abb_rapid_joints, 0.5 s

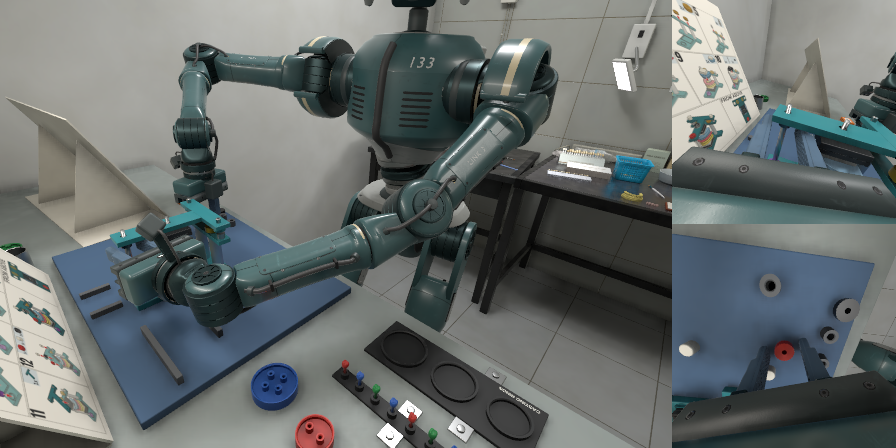R joints 103 67 -124 119 -97 68 -51, 371 -301 879, 0 0 -100, -98 -22 0, 41. L joints 59 -8 -52 30 132 -56 81, 584 -180 962, 5 -100 -5, -100 -5 -1, 32. Torso joints 408. Base. Camera 759 342 1249, -72 -52 -46, -60 80 3
T_ROB_R: MoveAbsJ [102.6,67.1,-124.1,119.4,-97.0,68.0,-50.6], vmax, fine, tool0;
T_ROB_R: g_MoveTo 41.5;
T_ROB_L: MoveAbsJ [58.6,-8.3,-51.8,29.7,131.7,-56.2,80.8], vmax, fine, tool0;
T_ROB_L: g_MoveTo 32.2;
Set_torso [407.5];
Set_base [0.0,0.0,0.0];

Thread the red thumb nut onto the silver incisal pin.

T_ROB_R: g_MoveTo 3.3;
T_ROB_L: MoveAbsJ [58.8,-8.4,-51.7,29.5,131.8,-56.3,80.8], vmax, fine, tool0;
T_ROB_L: g_MoveTo 1.3;
Set_base [-0.1,-0.2,0.0];
